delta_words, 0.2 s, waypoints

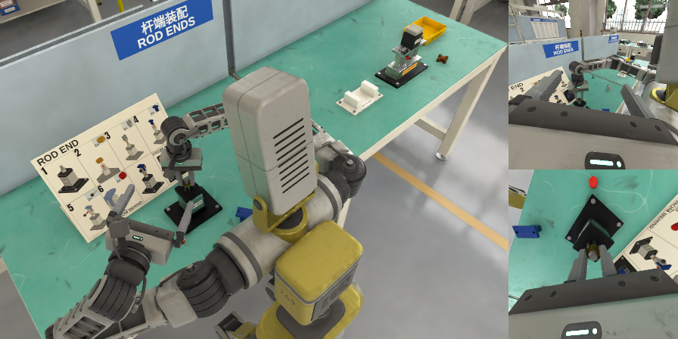R -222 946 760, 0 100 0, -100 0 -2, 23. L -199 643 470, 20 7 98, 96 20 -21, 110. Base. Camera 1100, -2 76 65, 100 2 0

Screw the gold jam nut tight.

R right 0 cw 27 close 5 L right 0 B500500500
